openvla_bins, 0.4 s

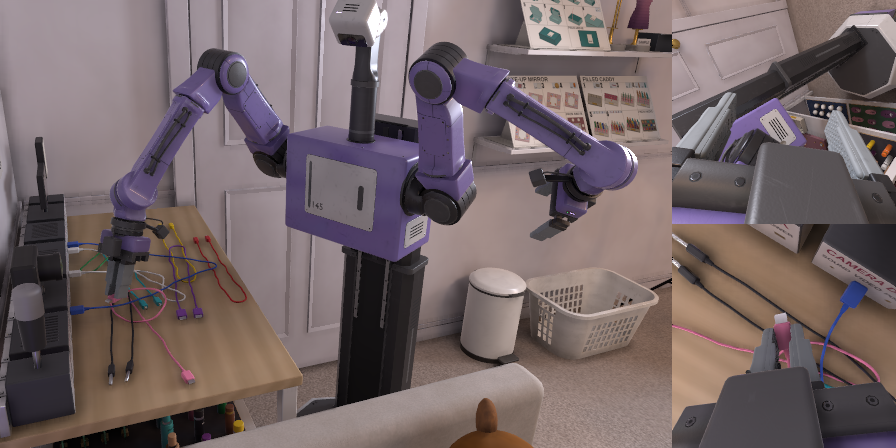R -459 140 1194, -19 98 6, -90 -20 40, 16. L 419 -24 1161, -22 36 91, -24 88 -41, 94. Base. Camera 675, 5 -93 -36

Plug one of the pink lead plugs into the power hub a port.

95 112 164 124 183 148 0 128 128 128 128 128 128 255 128 128 128
